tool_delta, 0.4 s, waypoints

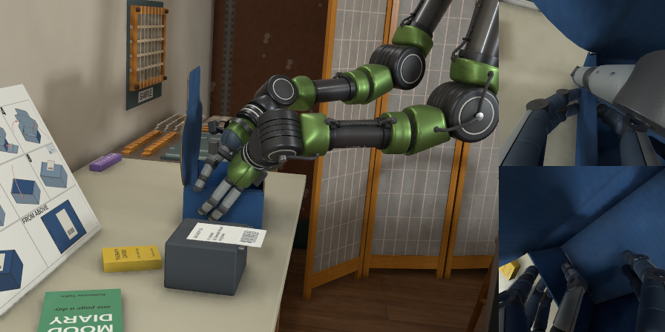R -44 346 1178, -33 93 -17, 47 33 82, 122, tips 0 -73 144, 12 66 147, -12 66 147. L -57 373 1124, -57 82 11, 7 -9 99, 3, tips 0 12 142, 12 -7 145, -12 -8 142. Base. Camera 1209, 1 24 97, 100 -6 0

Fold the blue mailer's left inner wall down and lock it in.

R500499499498500500483t500515504i500501500m500500500 L498499503500499500497t500481492i500527484m500518490
